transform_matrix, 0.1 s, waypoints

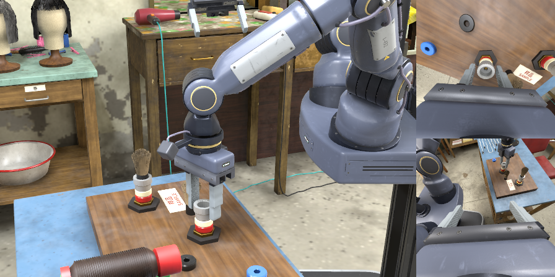R 396 -16 332, -20 75 -63, 97 23 -4, 110. L 429 446 94, -1 -1 -100, 69 -72 0, 47. Base. Camera 407 1296 587, 1 -92 -39, -100 -1 0
right matrix: -0.115 0.972 -0.204 0.396 0.620 0.231 0.750 -0.016 0.776 -0.040 -0.630 0.332; gripper: 0.110
left matrix: 0.723 0.690 -0.006 0.429 0.690 -0.723 -0.006 0.446 -0.008 0.000 -1.000 0.094; gripper: 0.047
base: 0.000 0.000 0.000

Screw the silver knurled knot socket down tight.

right matrix: -0.116 0.972 -0.203 0.396 0.620 0.231 0.750 -0.016 0.776 -0.039 -0.629 0.332
left matrix: 0.290 0.957 -0.005 0.429 0.957 -0.290 0.000 0.446 -0.002 -0.005 -1.000 0.094
base: 0.000 0.000 0.001
